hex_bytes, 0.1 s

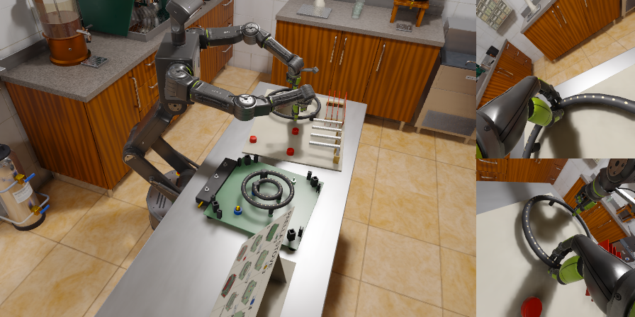R 310 1004 1481, 0 100 0, 4 0 100, 13, tips 15 33 124, 23 61 125, 6 61 125, -9 40 58, -21 40 53. L 338 1005 1752, -1 100 1, -17 0 -98, 11, tips 15 -32 124, 24 -58 125, 6 -59 125, -10 -40 60, -21 -40 54. Base. Camera 1948, 2 65 76, 100 -3 0

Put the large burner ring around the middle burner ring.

7FC7FE7BB800800800FFF8008008008008008008008008008008008007FE8077F38047FB7B9800800800FFF8008008008008008008008008008008008007FC7F27EF800800800
